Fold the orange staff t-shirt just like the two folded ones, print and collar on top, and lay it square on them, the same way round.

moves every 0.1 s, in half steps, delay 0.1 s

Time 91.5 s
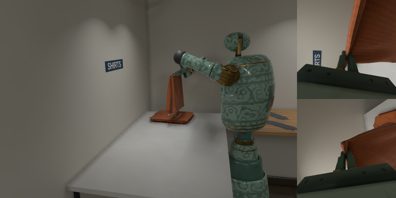C512 R563553754414538535535593486007e665569763 L544554708414537536535593486008e550517631

hold
hold
hold
hold
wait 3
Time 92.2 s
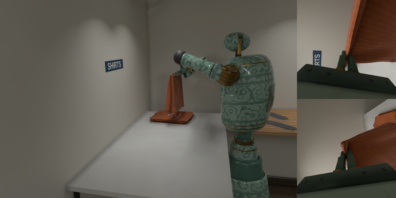C512 R563553754414538535535593486007e665569763 L544554708414537536535593486008e550517631

hold
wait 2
R498498502 L498498502
R495498503 L495498503
R493500507 L493500507
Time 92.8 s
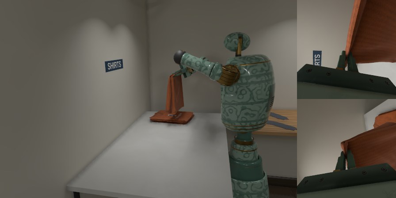C512 R562553754414538535535593486007e665569763 L544554709414537536535593486008e550517631

R492500509 L492500509
R489500512 L489500512500502502500
R485498515502500502500 L485498513
R480498516 L481498514502502502500
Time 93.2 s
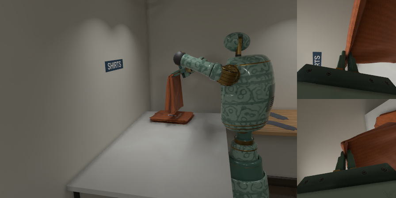C512 R559553757414537535534593486007e664570763 L541554711414537536534593486008e549520632

R480500518502502502500 L478498518
R477500522 L477500522502502502500
R475500523 L474498525
R474500525501500504500 L472498525502502502500
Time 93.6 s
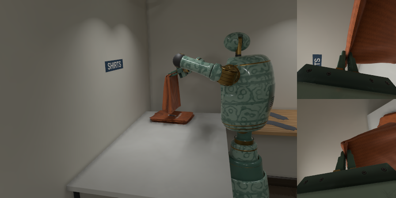C512 R554554762414536536534593486007e661570762 L535554716414536537533593486008e548523633

R474500525 L472498525
R474500525 L475498523500504502500
R474498525502502502500 L475498523499504504500
R475500523 L473500523501502504500
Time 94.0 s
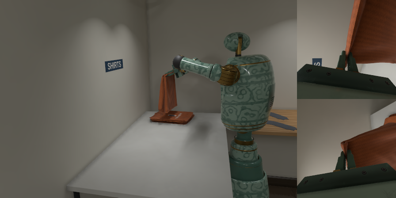C512 R548554767414534536532594487007e658570761 L529554722414535539531594486008e548526634

R475500523 L472500525502502502500
R474500525502500502500 L472498525502502502500
R474500525501500504500 L472498525502502502500
R475500523 L474498525502504502500
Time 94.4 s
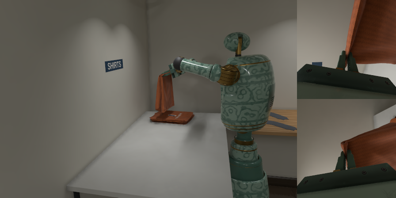C512 R541554773413533537530594487007e654569760 L523555728414533540530594486008e549528637

R475498523502502502500 L474498525
R474498525 L473498523502502502500
R473500523502502502500 L473498523501502504500
R473502521501502504500 L471500521501504504500
